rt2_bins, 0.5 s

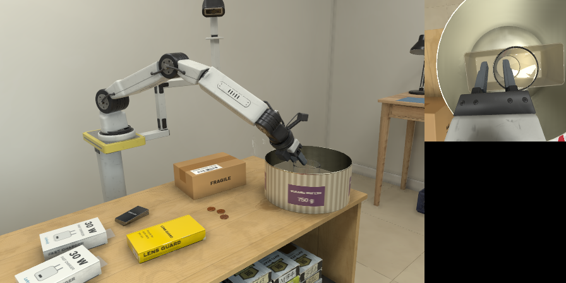R 673 357 982, 4 66 -75, 100 1 6, 26. Camera 1292 -419 1339, -78 56 -28, 60 80 -5

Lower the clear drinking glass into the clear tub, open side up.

0 111 104 200 128 128 128 15
